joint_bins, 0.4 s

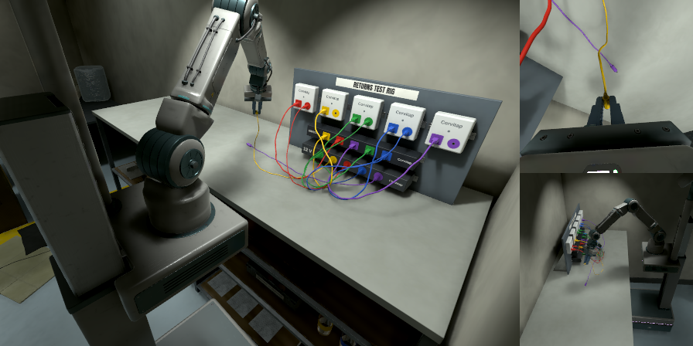R joints -15 39 18 88 -1 32 -23, 625 335 191, 27 34 -90, -78 63 0, 12. Torso joints 594. Base. Camera -162 -503 551, 60 62 -51, 72 -69 2

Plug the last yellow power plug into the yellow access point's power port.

144 104 106 143 135 132 154 0 128 128 128 128
